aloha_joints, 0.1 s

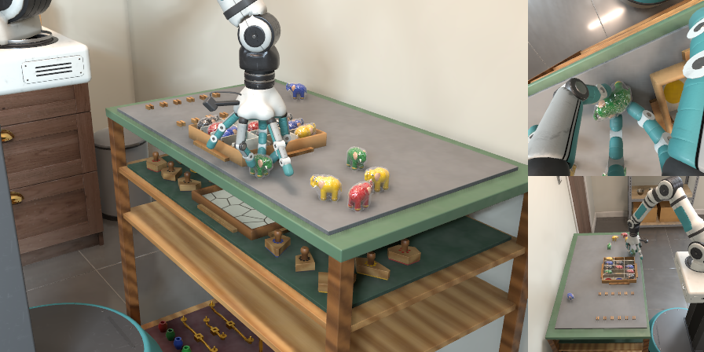R joints 48 39 108 0 33 -61, 399 -378 47, 0 0 -100, 98 21 0, 31, tips 0 -23 147, 108 -35 133, 14 19 147, -14 19 147, -108 -35 134. Torso joints 679. Base. Camera -307 -1413 522, 53 76 -38, 82 -57 0
[0.842, 0.681, 1.879, 0.004, 0.583, -1.056, 0.19, 0.000, -0.023, 0.147, 0.108, -0.035, 0.133, 0.014, 0.019, 0.147, -0.014, 0.019, 0.147, -0.108, -0.035, 0.134, 0.679, 0.000, 0.000, 0.000]

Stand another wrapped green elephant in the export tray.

[0.841, 0.671, 1.881, 0.004, 0.590, -1.056, 0.10, 0.000, -0.020, 0.146, 0.106, -0.034, 0.135, 0.012, 0.016, 0.146, -0.012, 0.016, 0.146, -0.108, -0.035, 0.133, 0.679, 0.000, 0.000, 0.000]
